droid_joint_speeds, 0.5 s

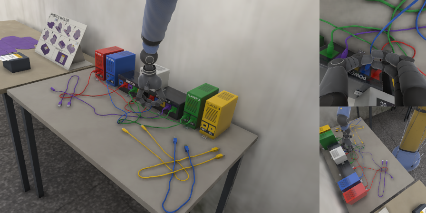R joints 63 79 -99 86 -47 -11 21, 584 -804 46, 13 -12 -98, 27 96 -9, 0, tips 0 -11 158, 15 5 160, -15 7 160. Torso joints 918. Base. Camera -518 -732 673, 86 -9 -50, -4 -99 11

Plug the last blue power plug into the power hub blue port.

[-0.03, 0.02, -0.01, 0.06, 0.13, -0.14, 0.01, 1.00, 0.000, 0.000, 0.000, 0.000, 0.000, 0.000, 0.000, 0.000, 0.000, 0.000, 0.000, 0.000, 0.000]
